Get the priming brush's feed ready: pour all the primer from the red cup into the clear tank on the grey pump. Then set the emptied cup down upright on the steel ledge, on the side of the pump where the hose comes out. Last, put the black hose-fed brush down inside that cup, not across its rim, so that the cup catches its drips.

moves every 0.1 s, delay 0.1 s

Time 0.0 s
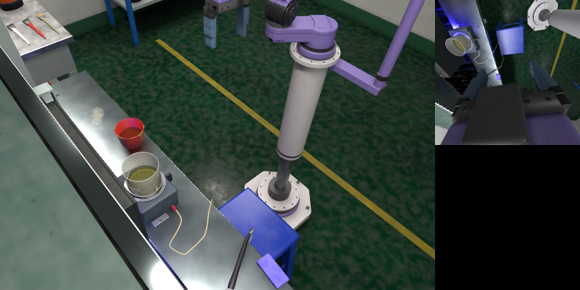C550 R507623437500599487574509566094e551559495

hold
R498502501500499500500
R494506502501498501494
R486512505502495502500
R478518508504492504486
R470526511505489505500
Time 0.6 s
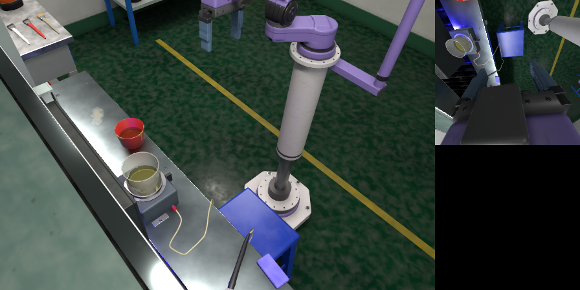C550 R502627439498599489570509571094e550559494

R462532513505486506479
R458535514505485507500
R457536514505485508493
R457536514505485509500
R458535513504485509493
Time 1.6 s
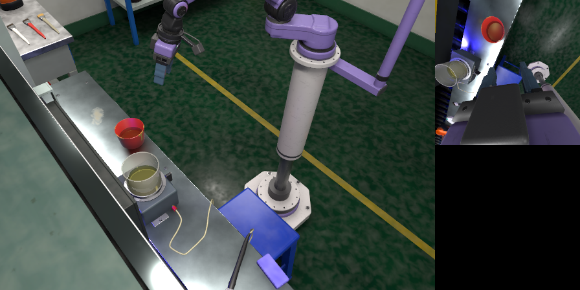C550 R458666452473596497519509598048e520568481

R462535507501487508495
R464535507500487508500
R466536506500488507500
R471535502500491505500
R477532500499493504500
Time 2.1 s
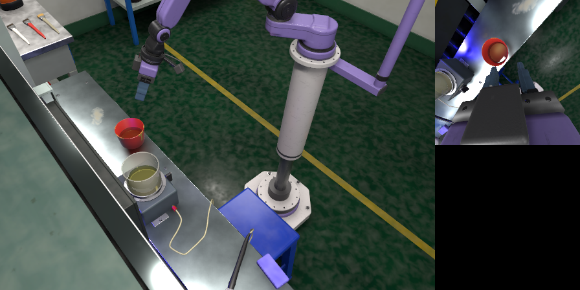C550 R438687456462592490494508599043e502581479

R483525499499495502500
R490516498500497501500
R495508498
hold
hold
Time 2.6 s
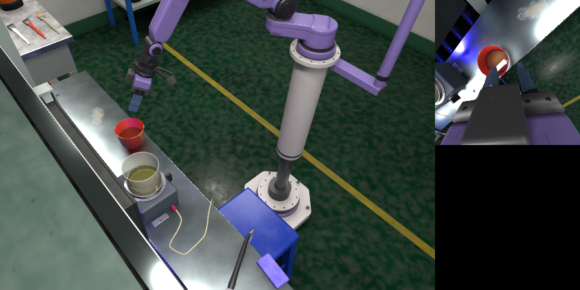C550 R432697455461591487487509599043e494592478

R500501500
R499505499
R497509498
R494516497
R491523496
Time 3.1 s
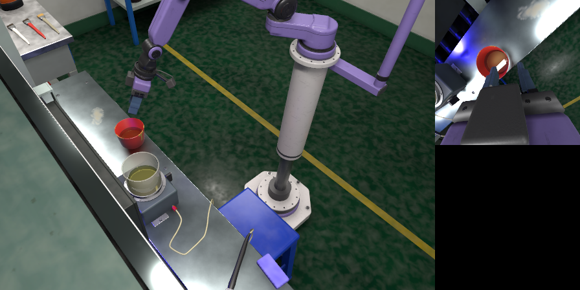C550 R431700454461591487487509599043e492594478

R490526495
R491525496
R493521496
R494515497
R495511499
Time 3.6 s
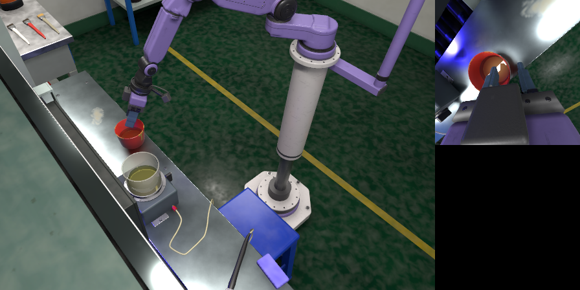C550 R426713452461591487487509599043e486606474

R496508499
R498505499
hold
hold
R500499500500499500460
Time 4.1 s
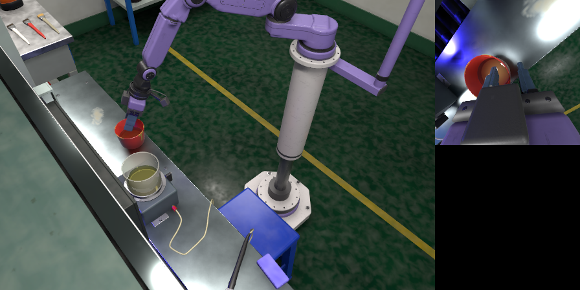C550 R425716452461591487487509599043e485610474

R500500500500499500460
R500500500500500500460
R500500500500500500460
hold
hold
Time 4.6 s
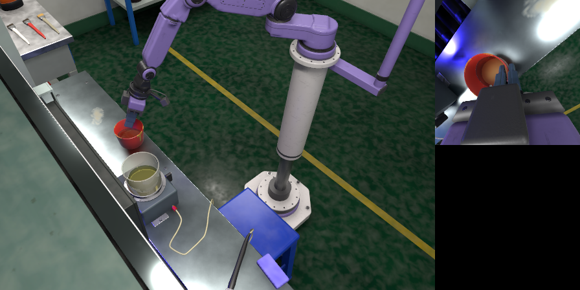C550 R425716451461591487487509599008e485610474

hold
hold
hold
hold
hold
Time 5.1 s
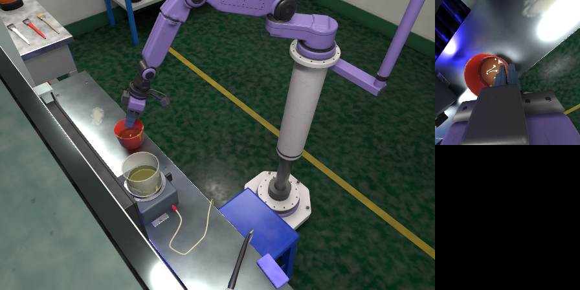C550 R425716451461591487487509599008e485610474

hold
hold
hold
hold
hold
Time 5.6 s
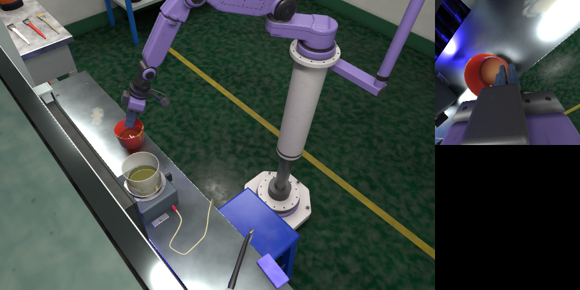C550 R425716452461591487487509599008e485610474

hold
hold
hold
hold
hold
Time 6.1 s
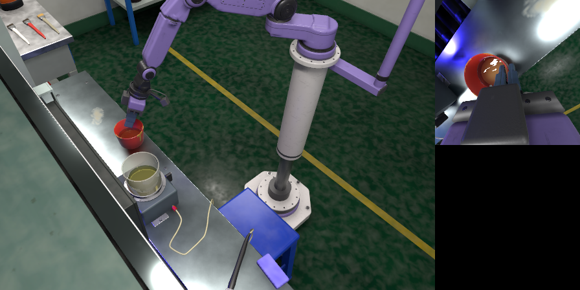C550 R425716452461591487487509599008e485610474

hold
hold
hold
hold
hold
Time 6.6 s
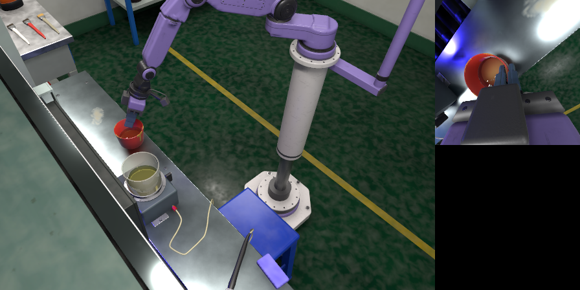C550 R425716452461591487487509599008e485610474

hold
hold
hold
hold
hold
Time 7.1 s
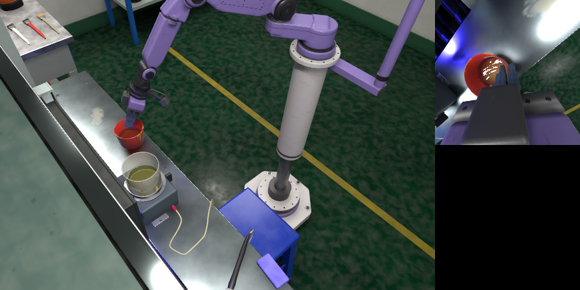C550 R425716452461591487487509599008e485610474

hold
R500496500
R500491500
R500482499
R501475498
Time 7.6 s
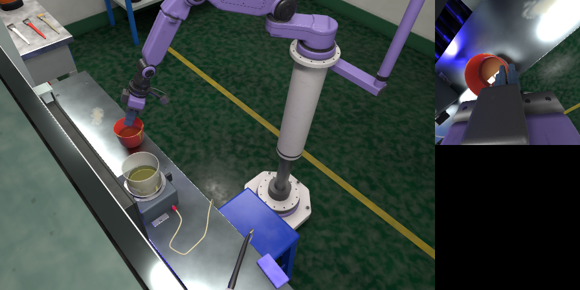C550 R425713452461591487486508599008e485608474

R501467495500498500500
R501462491500495500500
R502459484500491500500e513475500
R503459477500488500500e513477497
R504460470500485500500
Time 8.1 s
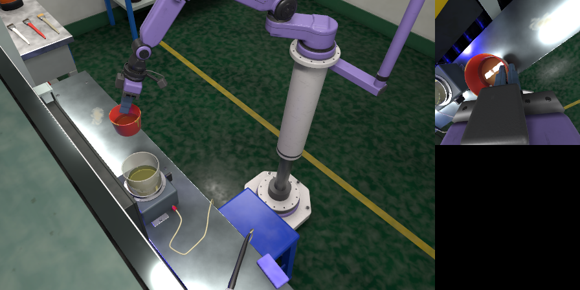C550 R426693446462591483476508597008e491596475

R504463465501483500500
R504467462502482501500
R503470461504483502500
R501475460505484504500
R500479460506485505500
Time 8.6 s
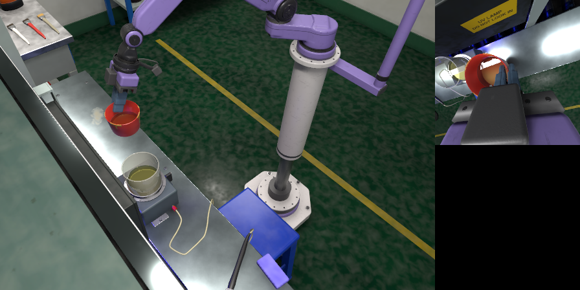C550 R428674426468592477446503584008e498589470

R499484462507487505500
R498488464507488506500
R498492469506491506500
R497494475504493505500
R498497483503495504500
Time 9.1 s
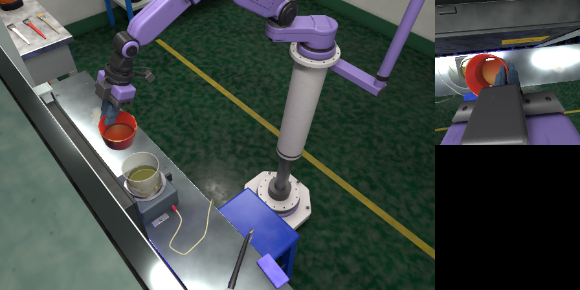C550 R427667406463591480430486570008e500592456

R499498490
R500499495500499501500
R500499499
hold
hold
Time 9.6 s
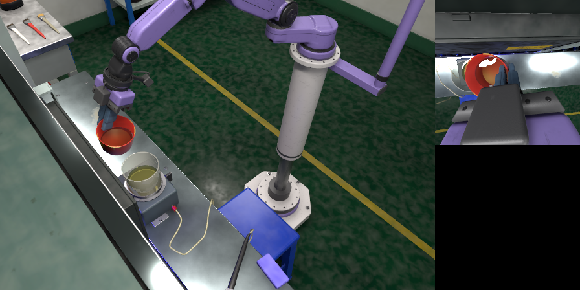C550 R427666402461590481428483567008e500594453

hold
hold
hold
hold
R500500500
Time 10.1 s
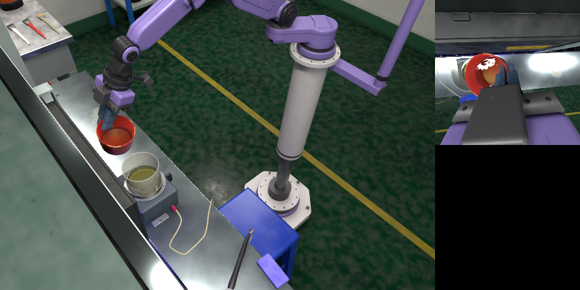C550 R427666403461590481428483567008e500594453

hold
hold
hold
R501498500502500501500
R502497499503500503500
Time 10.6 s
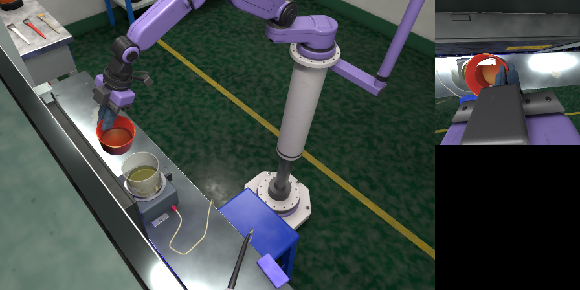C550 R427666403461590481428482567008e500594453

R503496498505500506500
R504494498508500508500
R505493497510500510500
R505493497511500511500
R506494495510500511500
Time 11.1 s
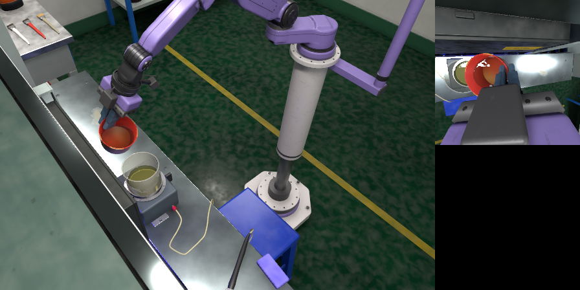C550 R429664402448585494432462562008e504591449

R506495495509500510500
R505495495508500509500
R505496495507500508500
R505497496507500507500
R505498496506500507500
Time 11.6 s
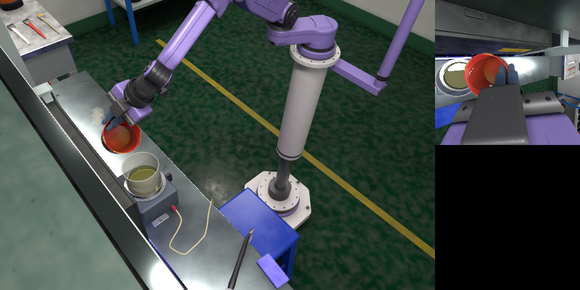C550 R432661399433574507440441555008e510591442

R504498496506500506500
R504499496506500506500
R505499496506500506500
R504498497505500506500
R504498497505500506500
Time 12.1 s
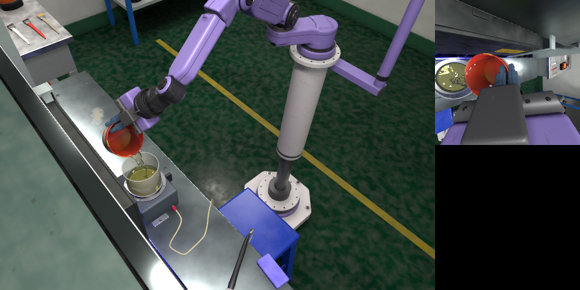C550 R434660397424564515449428547008e513593437

R505499496506500506500
R505499495506500506500e504510492
R504499495505500506500
R504499496505500505500
R505499496506500506500
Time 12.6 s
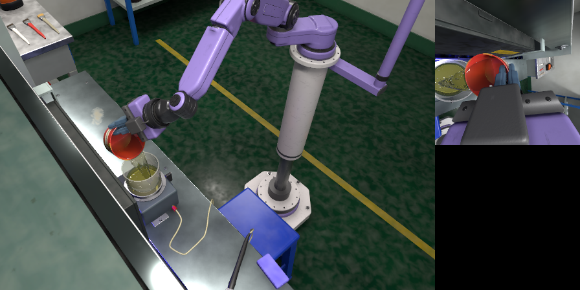C550 R436660394417553521458418539008e515597433

R505499496506500506500
R505500495505500506500
R505500495505500506500
R505500496506500506500
R505499496506500506500
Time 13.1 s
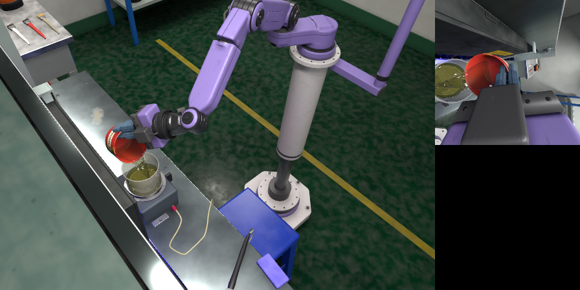C550 R439659392412540526468410530008e517601428

R505499495506500506500
R505499495505500506500
R505500496505500506500
R505500495506500506500
R505499495506500507500
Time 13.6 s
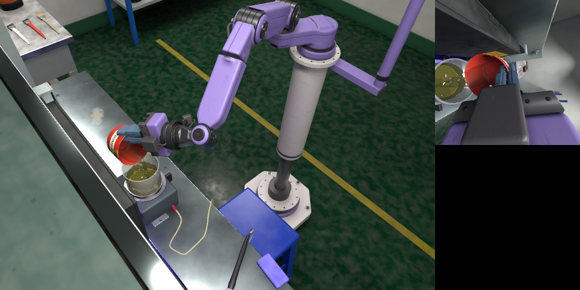C550 R442659389408527529479404520008e519606423

R505499496506500507500
R505499495507500507500
R506499494507501508500
R507499494508501509500
R508499493509500509500
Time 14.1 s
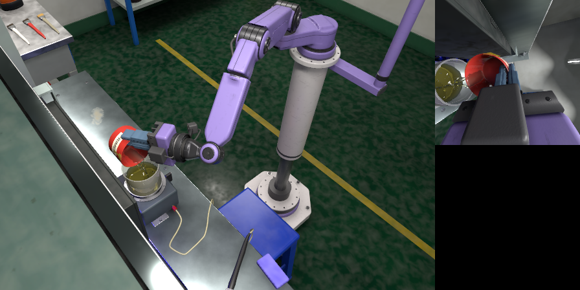C550 R445658387406509532493400507008e521613418

R508498493510500510500
R508499492510500511500
R508500492510500511500
R508500493509500510500
R507500494508500509500
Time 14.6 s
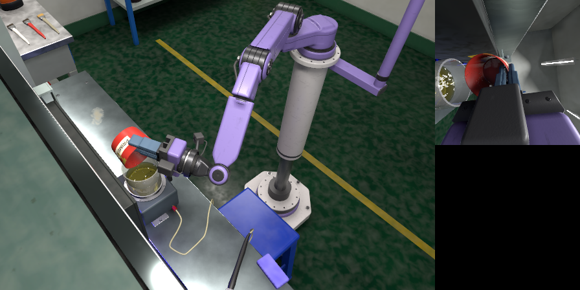C550 R450658382406484532513402488008e523623413

R506500495506499507500
R503500497504500504500
R502500498502500502500
hold
hold
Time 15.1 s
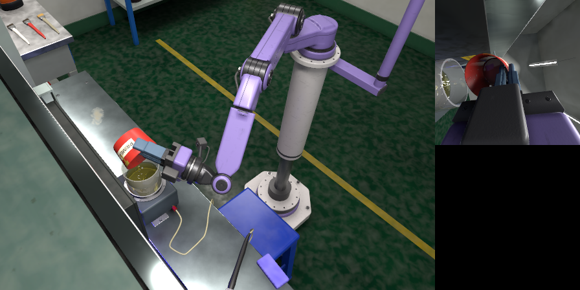C550 R452658380408473529522404480008e524629411

hold
hold
hold
hold
R499500500499500498500
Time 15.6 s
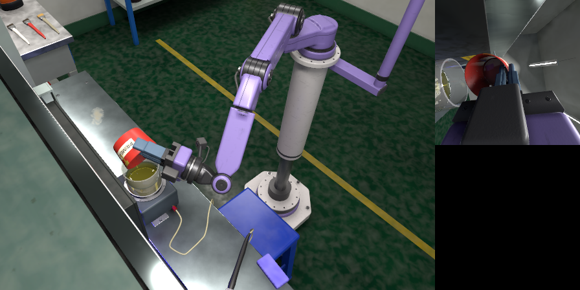C550 R452658380408473529522404481008e524629411

R499499501497500497500
R499498501495500494500
R498497502492500491500
R497495502489500488500
R495495504486500485500
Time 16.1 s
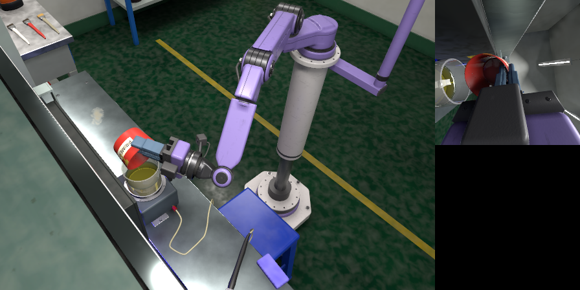C550 R451657381406487532510401491008e525624412

R495496504485500483500
R496496504484500483500
R498497501484500483500
R499498499484499483500
R504499493484498482500
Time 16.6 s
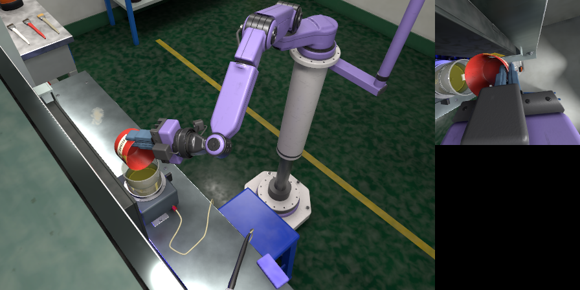C550 R449655382408527529478404520008e524606418

R511500486484498482500e502482512
R516502480485498482500
R518503476485497482500
R520505473485496482500
R520507473485496482500
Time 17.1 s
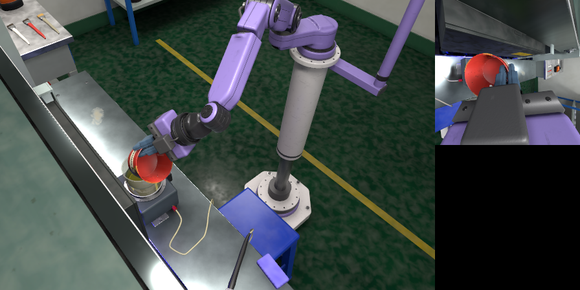C550 R457656373424563511446428544008e525596424

R521513471485496482500
R522519470485495482500
R523529468486495482500
R524537467487495482500
R524542467489494482500
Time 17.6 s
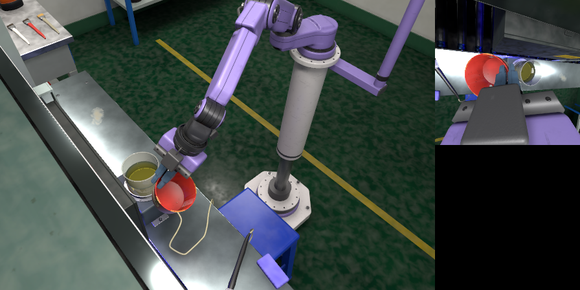C550 R469668356451586485423465553008e525596423

R523544468490494483500
R522545469490495485500
R521544471491495486500e493538488
R518543476493495487500
R514542482494496490500
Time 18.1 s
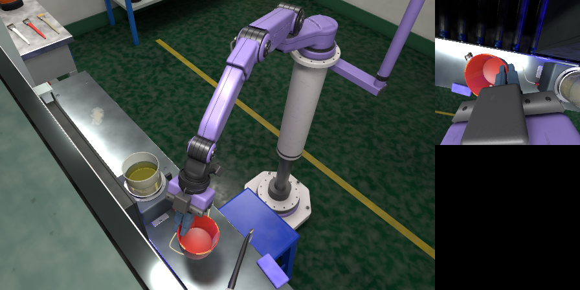C550 R481691339480592465412499548008e521612415

R509540489496498494500
R504536496
R501529499
R500523500
R500516501
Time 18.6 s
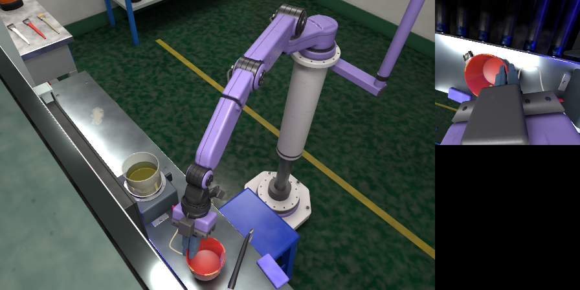C550 R485711334488591460411508546008e520629411

R500510500
R500507500
R501506500
R500503500
R500502500500500500529
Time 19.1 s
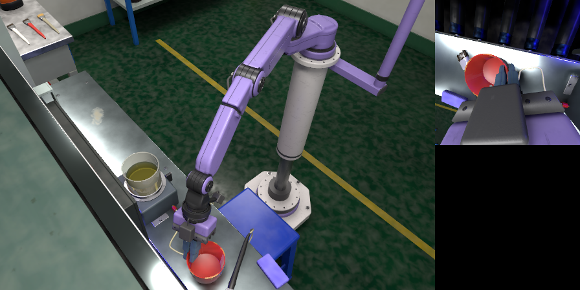C550 R485715334488591460411509546008e520634411

hold
hold
hold
hold
hold
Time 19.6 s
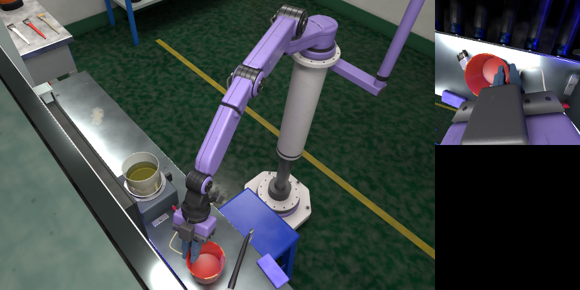C550 R485716334489591460411509546029e520634411

hold
hold
hold
hold
R500496501
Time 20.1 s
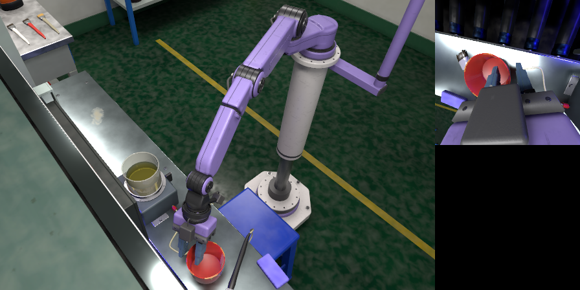C550 R485716334488591460411509546037e520634411

R501490501
R501480502
R503473504
R510470506501499500500
R520474507501498501500e509469508
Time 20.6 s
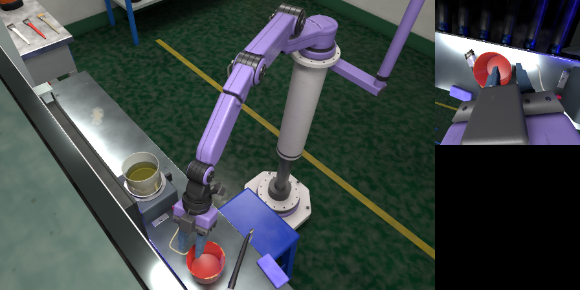C550 R486706336488591460411508546037e520626412

R531487507502497502500
R539501507503496502497
R545508506503495502500
R543510506502495502500
R539509505502496502500
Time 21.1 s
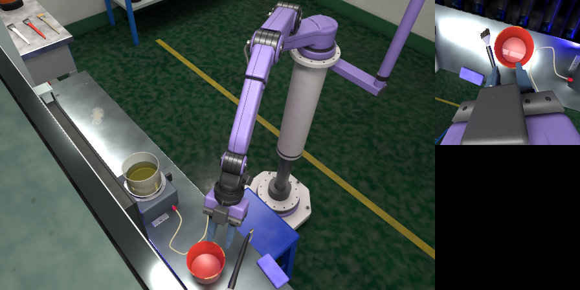C550 R506703340487592463408503539034e529613414

R532508504502496501500
R523506502501497501500
R514504502501499501500
R507501501
hold
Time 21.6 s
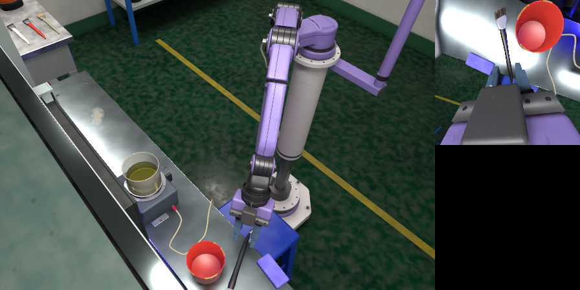C550 R519706341487592464406500535034e537610412

hold
R499504499
R499510498
R498517496
R496522494
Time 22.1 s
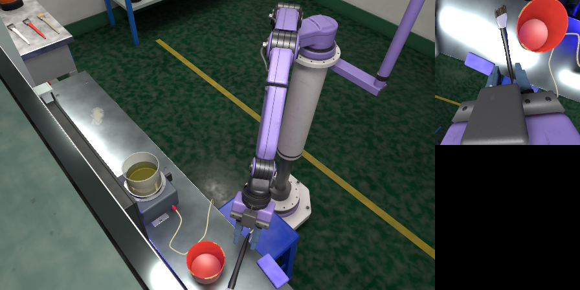C550 R519709341487593465406500535034e537612411

R496525494
R497525495
R498520496
R498514497e498516499
R499510498
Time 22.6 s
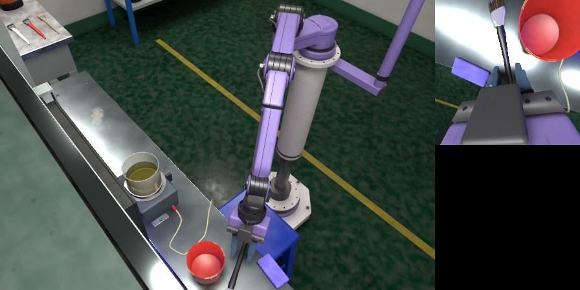C550 R517722338487593465406500535034e536623407

R500508499
R500504499
hold
R499503500500499500467
hold
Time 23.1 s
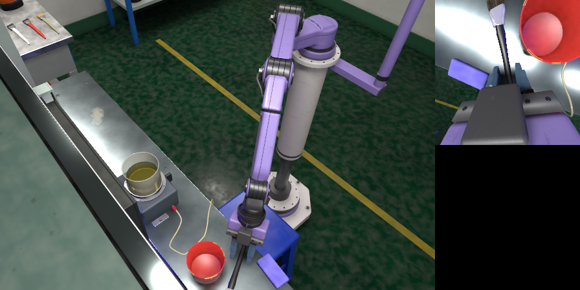C550 R517724337487593465406500535034e536626407

hold
hold
hold
hold
hold
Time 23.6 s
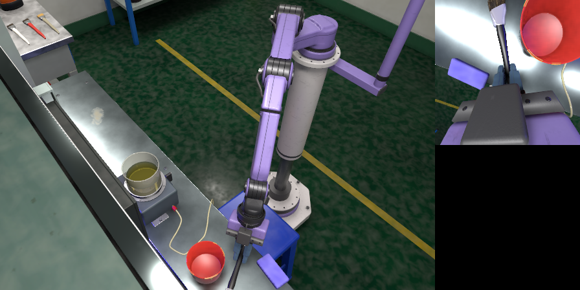C550 R517724337487593465406500534014e536626407

hold
R500496500
R500488500
R499477501502499501500
R496469504505498502500
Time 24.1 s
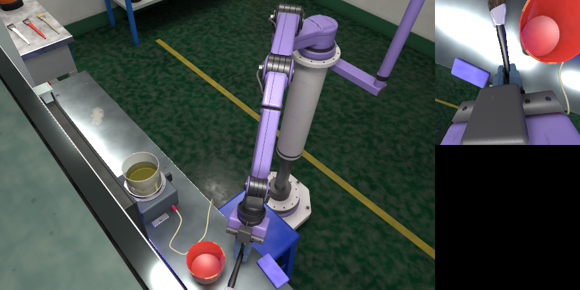C550 R517720338487593465406499534014e536624407

R492462507509495503500
R488459509513493504500
R486461510514492504500
R485466511514491505500
R484475510514491505500
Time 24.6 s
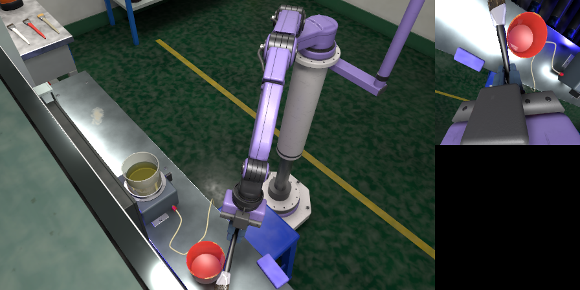C550 R511699342484597483403487521014e536612409

R484482509514490505500
R484486509514490505500
R484487508514489506500
R484487506513489506500
R484487505512489506500
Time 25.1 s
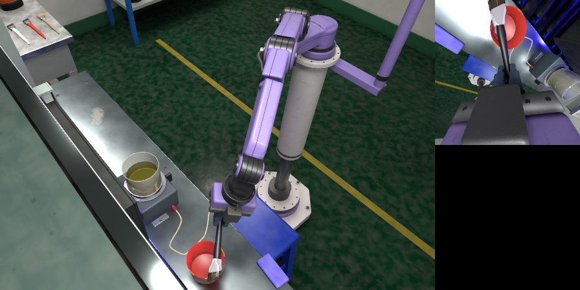C550 R502690347475597505403475496014e535612406

R485489505512489506500
R486489504512489506500
R488491503511489506500
R490492502509491505500
R493495501506494504500
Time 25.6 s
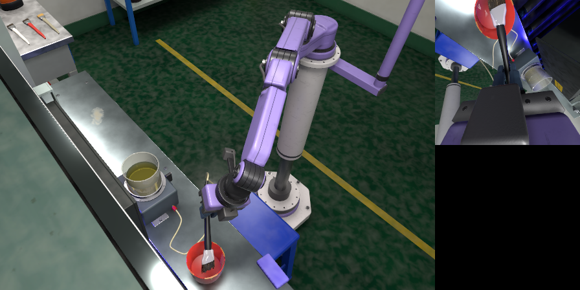C550 R495684349462591519410469470013e537617401

R496497500503496502500
R499498500501498501500
R500499500
hold
hold
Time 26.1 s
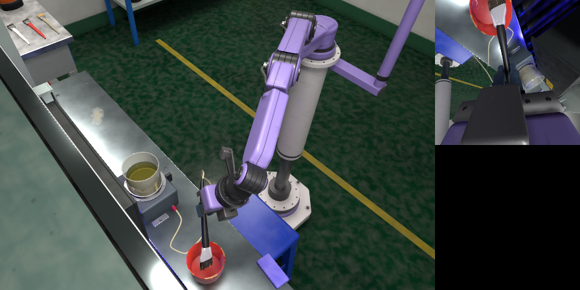C550 R493682349458588521413467464014e537618400

hold
hold
R500506500
R500513500
R500521500
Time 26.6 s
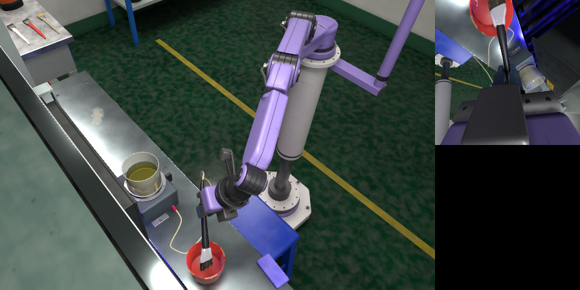C550 R493684349458588521412467464014e537618400

R500528500
R500528499
R500523499
R500516500e499515500
R500511500e499511501
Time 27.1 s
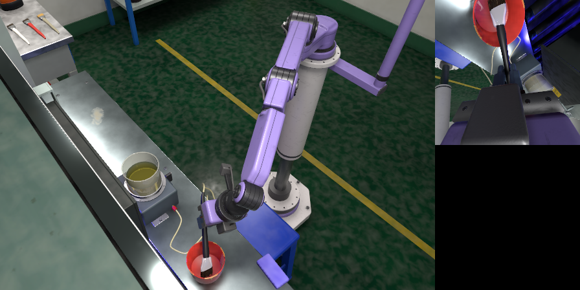C550 R493698349458588521413467464014e537627399

R500508500
R500506500
hold
R500501500
hold
